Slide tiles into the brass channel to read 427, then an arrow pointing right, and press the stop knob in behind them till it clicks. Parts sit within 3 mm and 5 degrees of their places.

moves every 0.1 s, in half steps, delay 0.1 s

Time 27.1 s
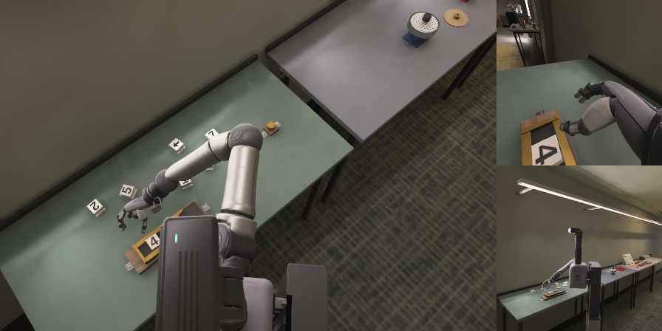C564 R407803339486573433402500521049t513508605i520570605m505570605r492534555e495730377

R465498515500572500500
R465498515501572502500
R465498515501572502500
R464498513501572502500
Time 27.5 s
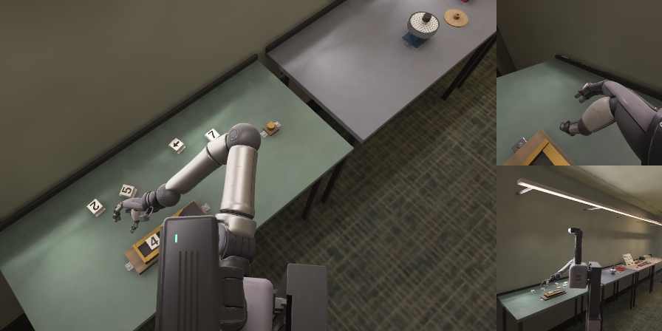C564 R400803342459572445421501561049t513508605i520570605m505570605r492534555e493730378

R462500514500572500500
R462500512502572499500
R462500514502572499500
R462500514502572499500
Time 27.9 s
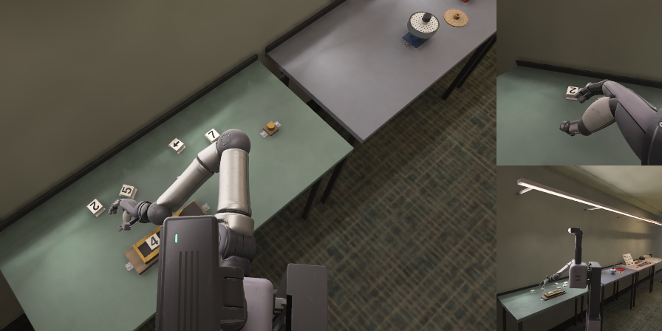C564 R393803345439572467453501589049t513508605i520570605m505570605r492534555e485740378

R462504514500572500500
R462506512502572499500
R462510512503572501500
R461512510503572501500e408572446
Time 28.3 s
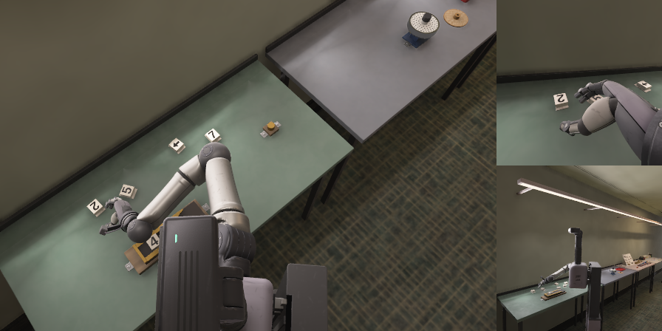C564 R386804349431572496495501600049t513508605i520570605m505570605r492534555e471753374

R460518513501574502500e410568436
R459526511500572500500e411562429
R462532512500568500500e416550425
R464534508502562499500e427540424
